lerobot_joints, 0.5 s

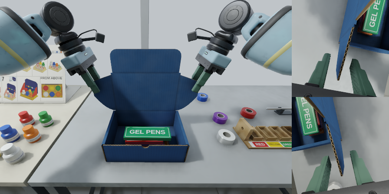R joints 135 26 -73 59 104 -100 -51, 645 -164 992, 0 35 -94, 100 -1 0, 35. L joints 135 26 -74 59 104 -100 -52, 645 166 989, 0 -34 -94, -100 0 0, 35. Torso joints 275. Base. Head 0 32. Camera 243 0 1198, 85 0 -53, 0 -100 0
{"right_j1.pos": 134.6, "right_j2.pos": 25.8, "right_j3.pos": -72.9, "right_j4.pos": 59.1, "right_j5.pos": 103.8, "right_j6.pos": -100.2, "right_j7.pos": -50.6, "right_grip.pos": 32, "left_j1.pos": 134.9, "left_j2.pos": 26.1, "left_j3.pos": -74.3, "left_j4.pos": 59.2, "left_j5.pos": 104.3, "left_j6.pos": -99.8, "left_j7.pos": -51.5, "left_grip.pos": 32, "t1.pos": 275.3, "forward.pos": 0.0, "left.pos": 0.0, "turn_left.pos": 0.0, "pan.pos": 0.1, "tilt.pos": 32.1}

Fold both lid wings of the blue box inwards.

{"right_j1.pos": 134.6, "right_j2.pos": 25.8, "right_j3.pos": -72.9, "right_j4.pos": 59.1, "right_j5.pos": 103.8, "right_j6.pos": -100.2, "right_j7.pos": -50.6, "right_grip.pos": 0, "left_j1.pos": 134.9, "left_j2.pos": 26.1, "left_j3.pos": -74.3, "left_j4.pos": 59.2, "left_j5.pos": 104.3, "left_j6.pos": -99.8, "left_j7.pos": -51.5, "left_grip.pos": 0, "t1.pos": 275.3, "forward.pos": 0.2, "left.pos": -0.1, "turn_left.pos": 0.0, "pan.pos": 0.0, "tilt.pos": 32.1}
